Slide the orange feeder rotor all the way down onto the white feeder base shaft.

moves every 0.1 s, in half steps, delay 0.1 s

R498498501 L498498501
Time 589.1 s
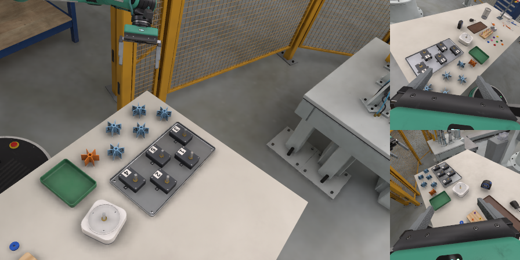C550 R412676331571560538546502411110e306706315 L486683467505567426401497490110e428682574

L492502493502500499500
L485506481504500500494
L473514464509500500500
L466522450513500499494
L456530437516500500500
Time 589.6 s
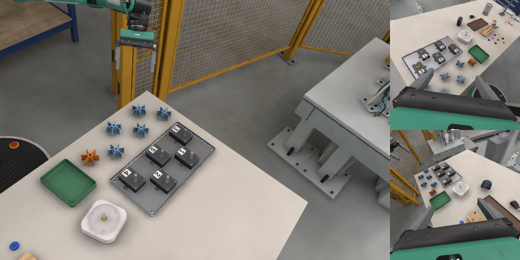C550 R412676331571560538546502411110e306706315 L480688458505572431401498490098e431684569

L451536429519500501494
R496498500 L449542425519500501500
L448544423519500501494
L449546428521500500500
L449550428521500500495
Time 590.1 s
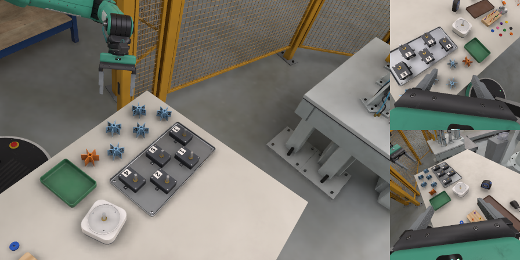C550 R412676331571560538546502411110e305706315 L468699439504583444401498489086e440691551

L451554429521500500500
L453560432522502502495
L458564436521502500500
L461570442519500501500
L466572450519500501500
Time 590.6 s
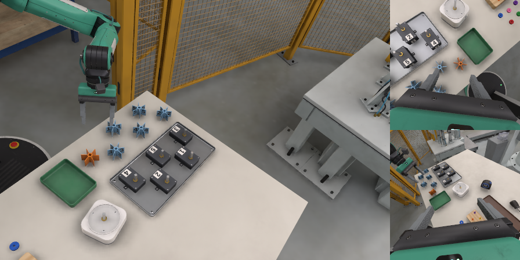C550 R412676331571560538546502411110e305706315 L455719419503593464401499490076e445698528

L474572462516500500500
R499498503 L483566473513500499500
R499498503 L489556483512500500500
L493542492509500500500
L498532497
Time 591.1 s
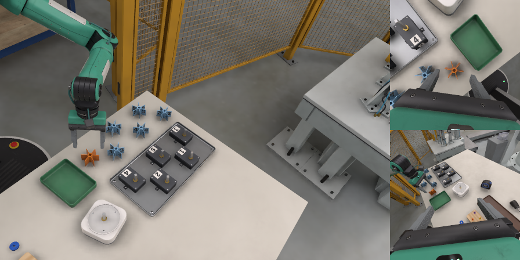C550 R412676330571560538546502411110e305706315 L452734413503597474401500490076e444703517

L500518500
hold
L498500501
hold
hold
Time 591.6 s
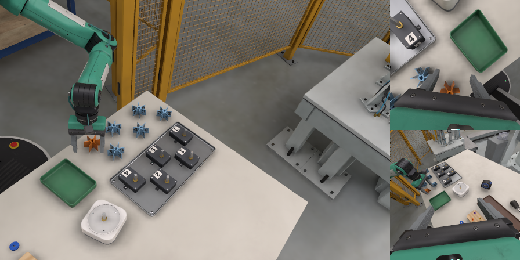C550 R412676330571560538546502411110e305706315 L452737412503597475401500490076e444704516

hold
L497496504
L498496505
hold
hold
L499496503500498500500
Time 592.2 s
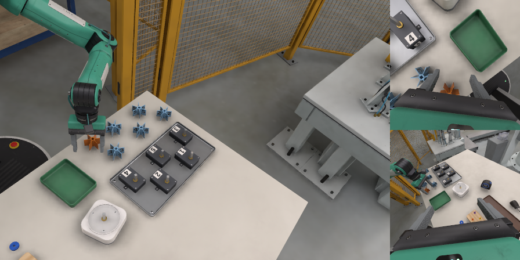C550 R412676331571560538546502411110e305706315 L452737413503597474401500490076e444704517

L499482510500494500500
L498470522498490501500
L498472542498484501500e496500530
L495482557500482500500
L495498565500482500500
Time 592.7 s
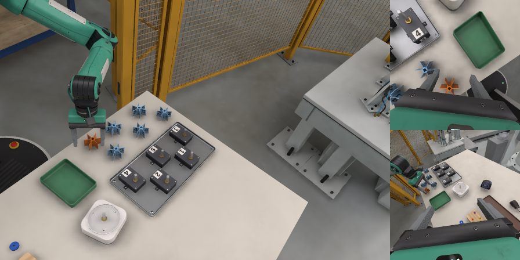C550 R412676330571560538546502411110e305706315 L451731421506597475402500478076e443704524

L494512560500482500500
L496522543501486502500
L498522522501492502500
L499512507500496500500
L499504503
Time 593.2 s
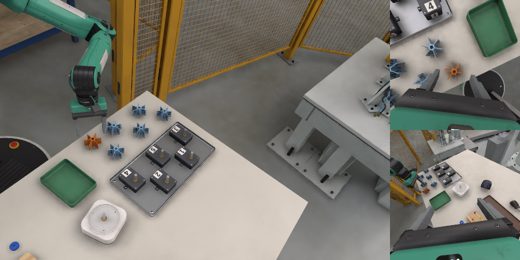C550 R412676331571560538546502411110e306706315 L451736430508597475405500468076e440705533

hold
hold
L498518501
L500538496
L500546496
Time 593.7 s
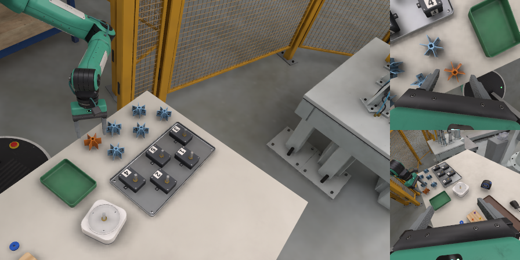C550 R412676331571560538546502411110e306706315 L451742429508597475405500468076e439706534

L501542497
L499534498
L499520498
L500508500
hold
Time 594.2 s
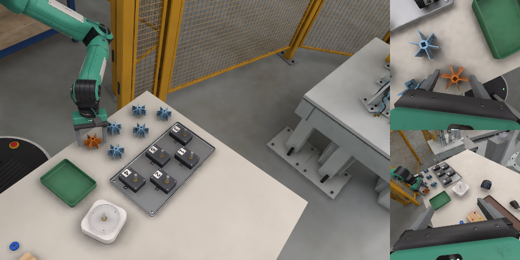C550 R412676331571560538546502411110e306706315 L451748429508597475405500468076e437709533

hold
L499498503500500500460
L499498503500500500460
L498498501500500500460
L498498501500500500490
L498496501500500500490
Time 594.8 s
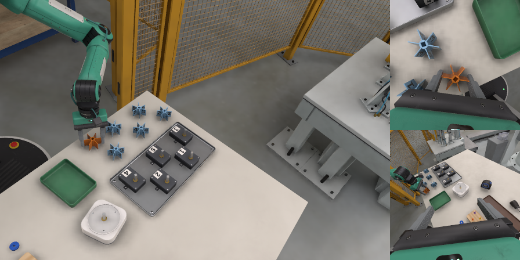C550 R412676331571560538546502411110e305706315 L451748429508597476405500468059e437709533

L499480503500500500490
L500460500
L501434493
L504418482
L512418459500496500500
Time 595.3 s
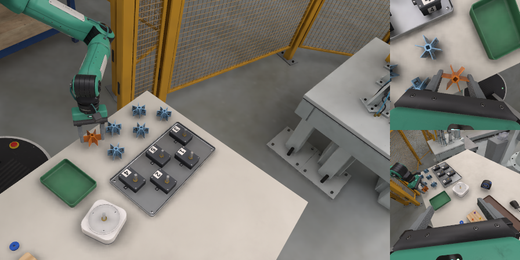C550 R412676331571560538546502411110e306706315 L452735427508597475405500468059e441705530

L518430433500490500500
L524448416502488499500
L527462405500488500500
L528472402499486498500
L527478400499486498500
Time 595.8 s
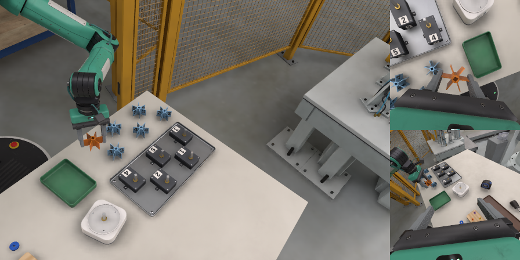C550 R412676330571560538546502411110e306706315 L458723406509597477409499459059e447699503

L528486402499488498500
L530490401499488498500
L530492401499488498500
L529494399497488499500e479474395
L530498401496488497500
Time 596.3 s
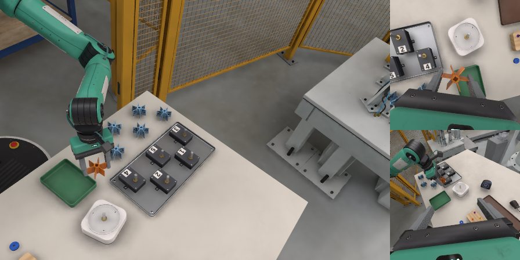C550 R412676330571560538546502411110e305706315 L467720378512597479414500448059e445692475

L529502404498488497500
L526508415499490498500
L521514431
L514520460
L506524483
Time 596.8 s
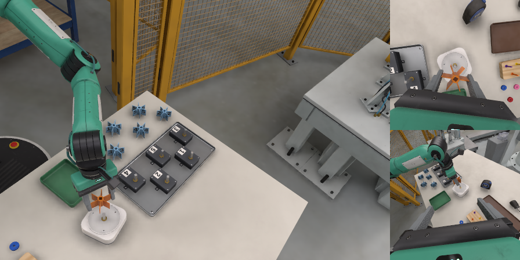C550 R412676330571560538546502411110e306706315 L473722355514597480419500442059e437683453

L503520498
L501510502499500498500
L499504503
L497500504
hold
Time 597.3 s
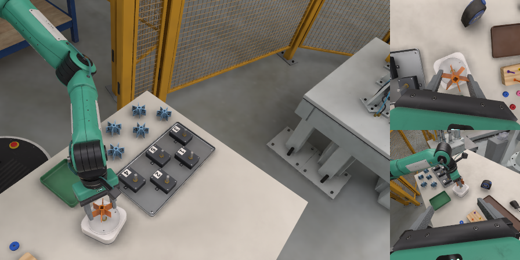C550 R412676330571560538546502411110e305706315 L474726353515597479419500442059e436684453

hold
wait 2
L500500504
L504502507
L505504509
L503506505
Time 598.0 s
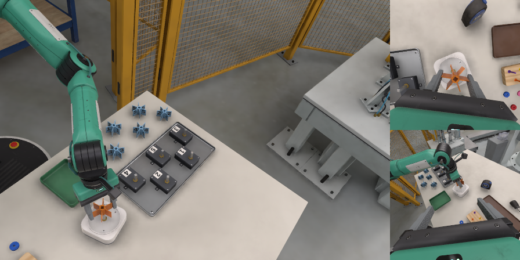C550 R412676330571560538546502411110e305706315 L475727354515597479419500442059e436684453

L499508503
L497510502
L497510504
L499508503
L500508504
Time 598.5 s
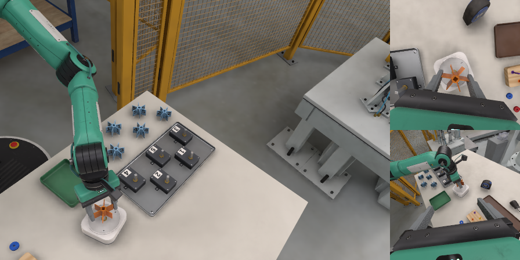C550 R412676330571560538546502411110e305706315 L475730354515597479419500442059e436685453

L499510503
L499510503
L499508503
L499508503
L499508503
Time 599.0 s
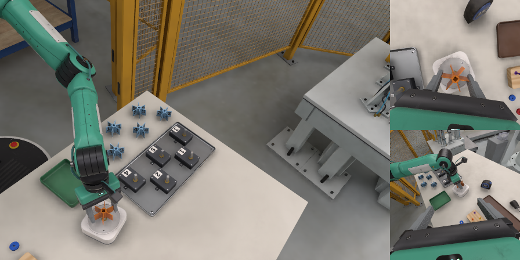C550 R412676330571560538546502411110e305706315 L475733354515597479419500442059e435686453

L499508503
L499508503
L499510503
L499510503
L499510503
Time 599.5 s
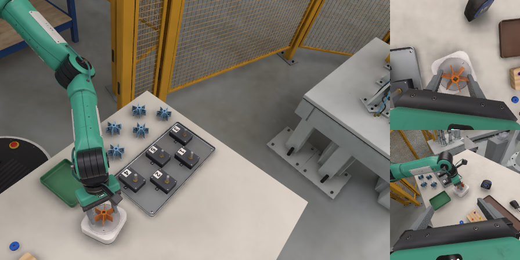C550 R412676330571560538546502411110e306706315 L475736354515597479419500442059e435688453

L499508503
L499508503
hold
hold
L499498503
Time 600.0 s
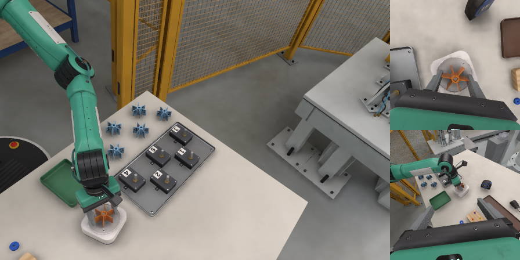C550 R412676330571560538546502411110e305706315 L475737354515597479419500442059e434688453

hold
hold
hold
hold
L499498503500500500517
hold
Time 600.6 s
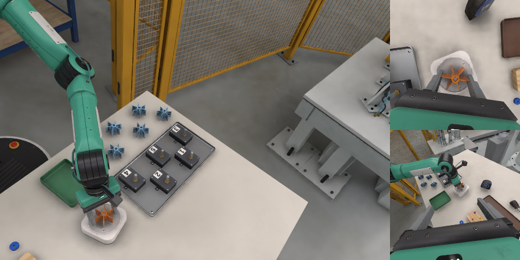C550 R412676330571560538546502411110e306706315 L475737354515597479419500442076e435688453

hold
L499498503
L497490504
L495472507
L492448514
L488426520
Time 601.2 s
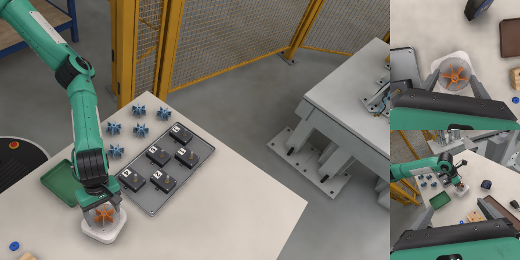C550 R412676330571560538546502411110e306706315 L474732355515597479419500442076e436686455

L484414525
L479412532
L474424535
L475444534
L482466526
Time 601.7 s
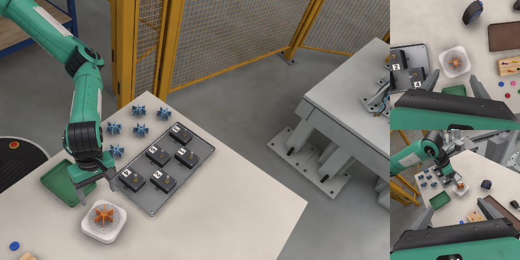C550 R412676330571559538546502411110e305706315 L469711362515597479419500442076e443682462

L492484514
hold
hold
hold
hold
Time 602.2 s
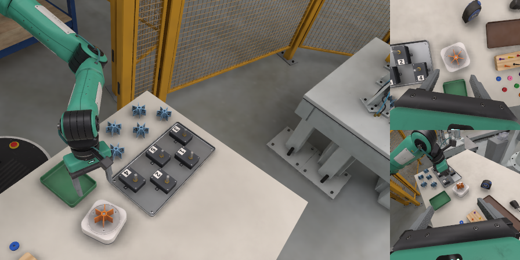C550 R412676330571560538546502411110e305706315 L468710364515597479419500442076e443682463

hold
hold
hold
hold
hold
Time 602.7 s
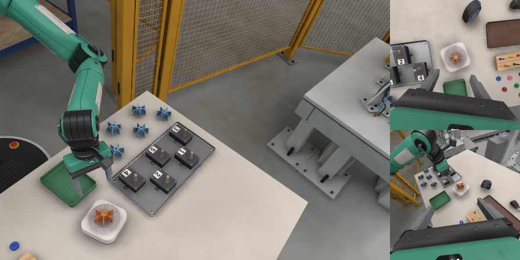C550 R412676330571560538546502411110e305706315 L468710364515597479419500442076e443682463

hold
hold
hold
hold
hold
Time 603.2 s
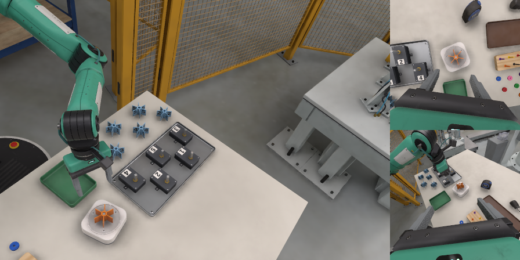C550 R412676330571560538546502411110e305706315 L468710364515597479419500442076e443682463

done
